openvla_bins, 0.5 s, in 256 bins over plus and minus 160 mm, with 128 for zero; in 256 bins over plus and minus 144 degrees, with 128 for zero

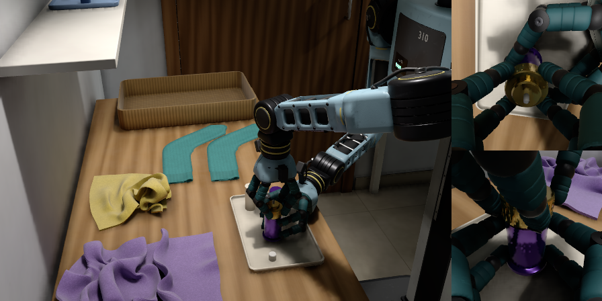R 107 160 1049, -65 53 -55, -75 -30 59, 31, tips 19 -24 130, 19 24 131, -19 24 131, -19 -24 131. L 103 122 1024, 2 88 48, 95 -18 27, 21, tips 19 18 131, 19 -19 131, -19 -17 131, -19 17 131. Base. Camera 1466, -3 -88 -48

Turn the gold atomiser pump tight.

128 128 128 128 128 128 38 128 128 128 128 128 128 128 128 128 128 128 128 128 128 128 129 160 145 14 128 128 128 128 128 128 128 128 128 128 128 128 128 128 128
